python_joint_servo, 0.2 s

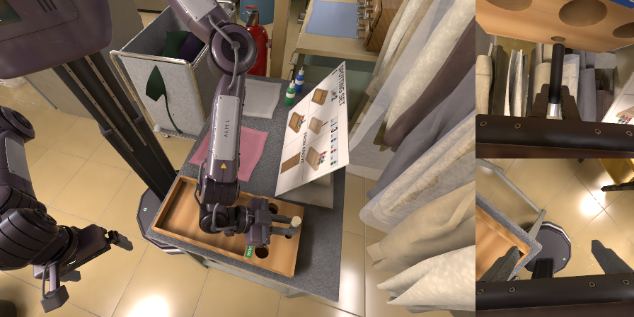R joints -4 -2 -9 104 -16 -100 24, 421 -138 180, 0 0 -100, 0 -100 0, 110. L joints 49 19 -99 54 -17 -86 -32, 582 288 128, 51 78 -37, -83 55 0, 17. Torso joints 946. Base. Camera 671 108 701, -50 25 -83, 52 85 -6
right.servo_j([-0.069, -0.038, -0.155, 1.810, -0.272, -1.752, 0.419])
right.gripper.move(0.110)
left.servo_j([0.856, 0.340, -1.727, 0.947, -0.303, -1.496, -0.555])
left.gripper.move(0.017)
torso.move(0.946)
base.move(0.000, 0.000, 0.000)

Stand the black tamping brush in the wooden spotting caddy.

left.servo_j([0.852, 0.330, -1.731, 0.930, -0.298, -1.490, -0.554])
left.gripper.move(0.000)
